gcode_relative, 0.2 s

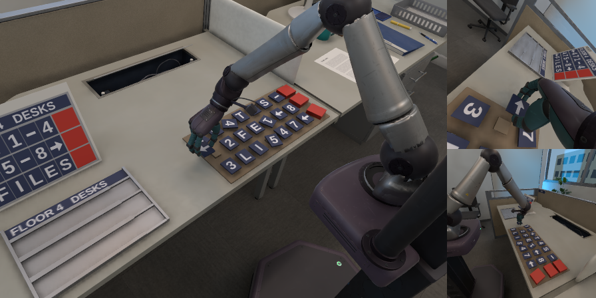R 464 293 58, 0 0 -100, -19 98 0, 39, tips 15 20 124, 23 74 125, 6 74 125, -9 41 57, -21 41 52. Base. Camera -141 657 794, 56 -41 -72, -49 -86 10

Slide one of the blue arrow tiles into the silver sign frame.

G91 G1 X-2.7 Y43.8 Z1.2 A0.2 B-0.3 C0.2 S24.4
M100 (thumb) -0.1 -1.2 0.3
M100 (middle) 0.2 0.9 1.1
M100 (ring) -0.9 0.7 -0.4
